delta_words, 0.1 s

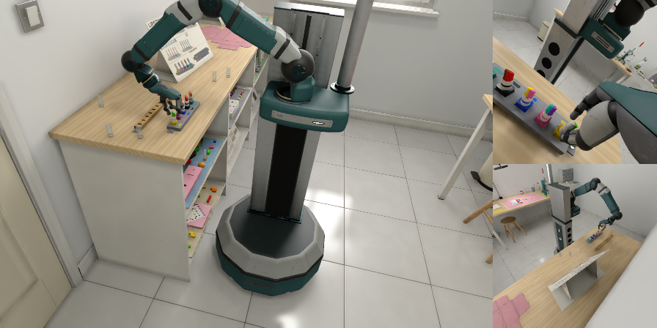R -242 661 1146, 6 99 9, 98 -4 -20, 13, tips 14 28 125, 15 67 126, 6 44 70. Base. Camera 1526, 4 62 79, 100 -6 0

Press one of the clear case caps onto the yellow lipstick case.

R right 0 tipaway 0 close 1t501500500i500499500m500500502 B500500500
